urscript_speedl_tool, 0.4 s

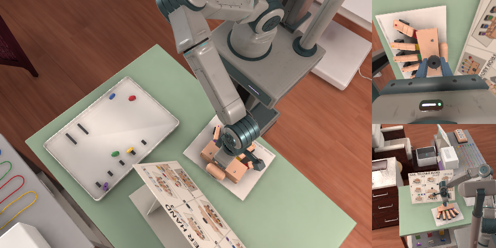R 185 961 310, -1 100 0, -64 0 -76, 32. Base. Camera 1904, 6 91 40, 100 -7 0

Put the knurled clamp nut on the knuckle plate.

speedl(in_tool([0.001, -0.001, 0.008, 0.00, 0.00, 0.00]), a=5)
rq_move(255)
set_base([0.000, 0.000, 0.000])
